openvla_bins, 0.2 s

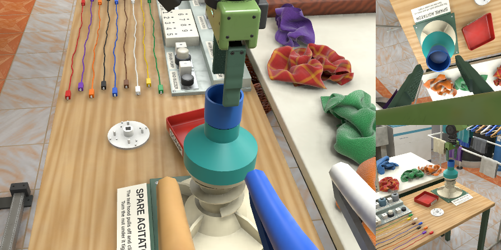R 55 -61 619, -1 77 64, -12 -63 76, 74. Camera 665, 1 -77 -64

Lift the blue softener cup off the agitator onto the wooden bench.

128 139 137 128 128 128 181
